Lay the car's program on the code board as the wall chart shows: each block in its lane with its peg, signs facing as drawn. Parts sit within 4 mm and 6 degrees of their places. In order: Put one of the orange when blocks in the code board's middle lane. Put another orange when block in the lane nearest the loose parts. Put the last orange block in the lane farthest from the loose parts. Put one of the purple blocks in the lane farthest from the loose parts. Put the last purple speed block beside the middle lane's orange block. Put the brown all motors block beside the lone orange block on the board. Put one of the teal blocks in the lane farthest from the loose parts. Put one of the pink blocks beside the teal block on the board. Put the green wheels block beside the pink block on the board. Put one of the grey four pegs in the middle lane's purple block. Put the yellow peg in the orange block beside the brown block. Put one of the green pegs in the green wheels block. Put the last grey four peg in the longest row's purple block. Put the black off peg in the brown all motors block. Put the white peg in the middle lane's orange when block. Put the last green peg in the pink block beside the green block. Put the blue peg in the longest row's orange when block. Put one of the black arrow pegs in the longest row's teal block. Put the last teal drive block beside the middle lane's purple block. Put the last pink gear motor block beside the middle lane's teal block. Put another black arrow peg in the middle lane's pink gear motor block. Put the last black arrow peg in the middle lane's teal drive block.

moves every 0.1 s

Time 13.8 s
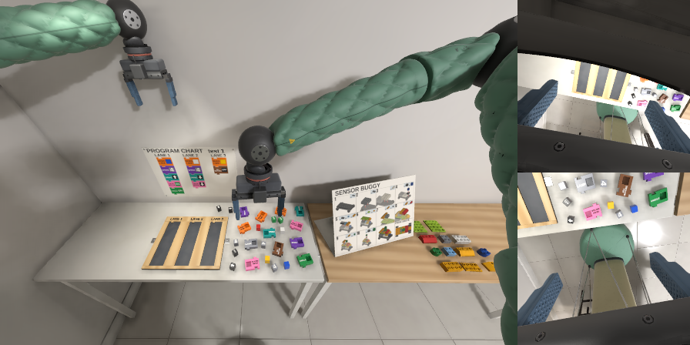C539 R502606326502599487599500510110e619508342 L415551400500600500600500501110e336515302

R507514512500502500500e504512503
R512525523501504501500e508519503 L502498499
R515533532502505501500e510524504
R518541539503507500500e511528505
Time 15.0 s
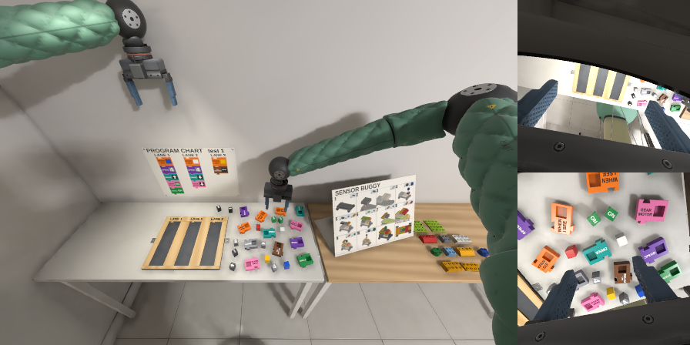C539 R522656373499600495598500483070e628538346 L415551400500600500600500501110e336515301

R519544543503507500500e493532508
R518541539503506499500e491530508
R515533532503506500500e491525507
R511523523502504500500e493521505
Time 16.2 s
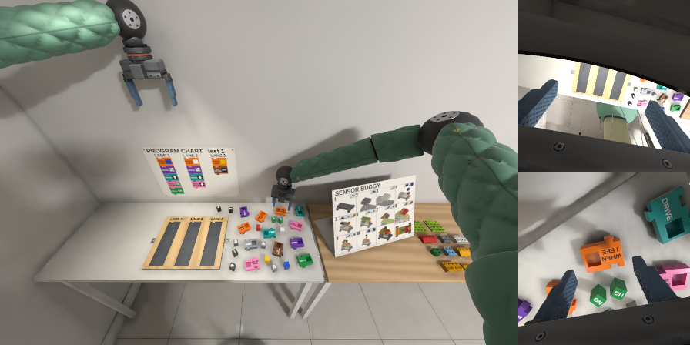C539 R531681395500600500596500470070e625553349 L414551399500600500600500501110e336515301

R500520498
R501518499
R501511500
R501506498e497518501
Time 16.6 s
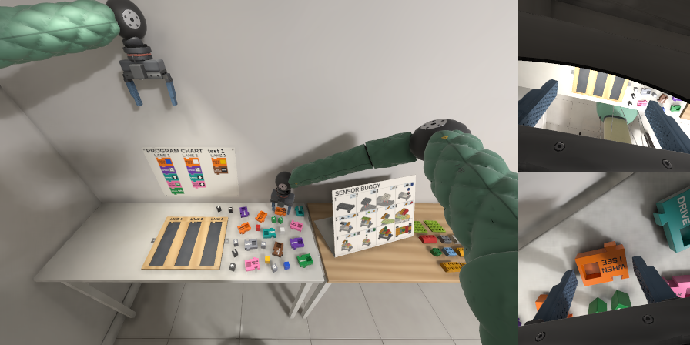C539 R531689394500600500596500470070e624558350 L415551399500600500600500501110e336515301

R501502498
hold
hold
hold
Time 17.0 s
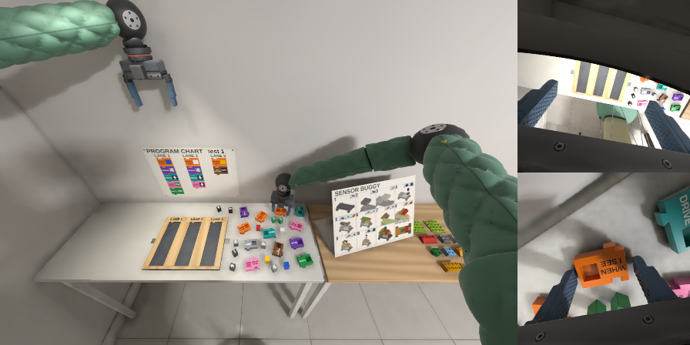C539 R531690394500600500596500470070e625561349 L414551399500600500600500501110e336516301

R500499499500501500460
R500499499500501500460
R500499499500500500460
R501498499
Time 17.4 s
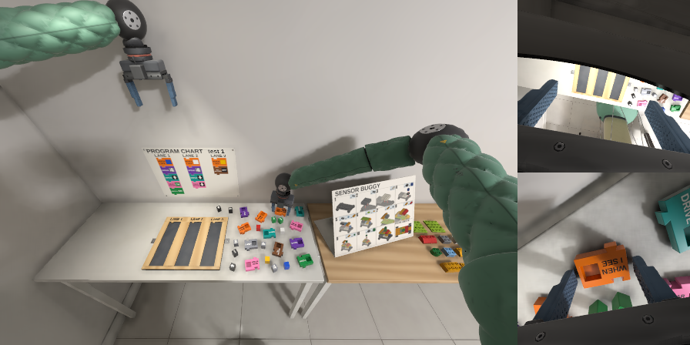C539 R531690394500600500595500470064e624561349 L415551399500600500600500501110e336516301

hold
R501499499500500500460
R501499499500500500490
R501498499500500500490
R501494499500500500490
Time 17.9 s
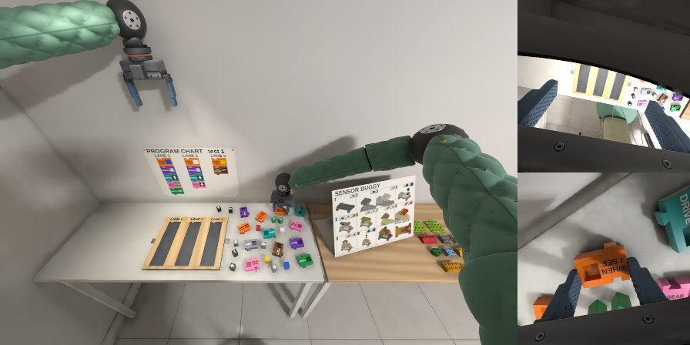C539 R531690394500600500595500470057e624561349 L414551399500600500600500501110e336515301

R501487499
R499480499501501500500
R496474498500503500500
R488474497500510500500
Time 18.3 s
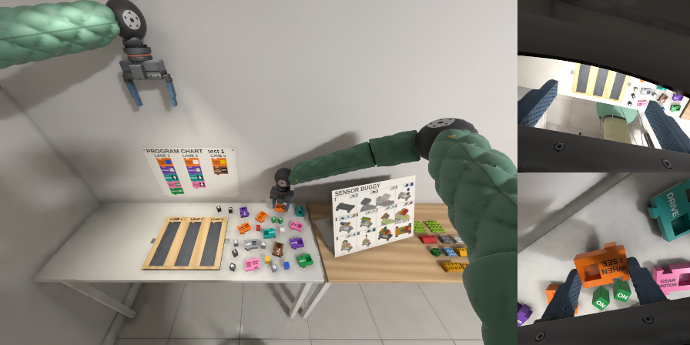C539 R529681394500600500594500466057e626557349 L414551399500600500600500501110e336516301

R476479494500519500500
R461486491499529499500e475513512
R448491490499539499500e467524515
R441496488499544500500e459523517
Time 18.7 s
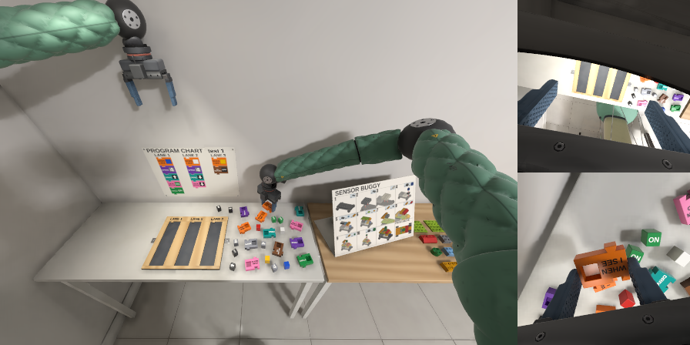C539 R511675391501600499567498426057e617559353 L414551399500600500600500501110e336515301

R439498488500546500500
R437498487500548500500
R437499486499548500500
R436498486499549500500e444516513
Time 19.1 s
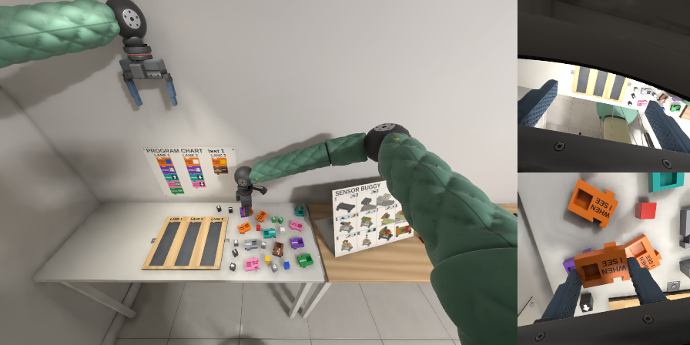C539 R484676385500600497503497400057e598565359 L415551399500600500600500501110e336515301

R436499487499549500500
R434498487500549501500
R436499487500549501500
R436499487500549502500
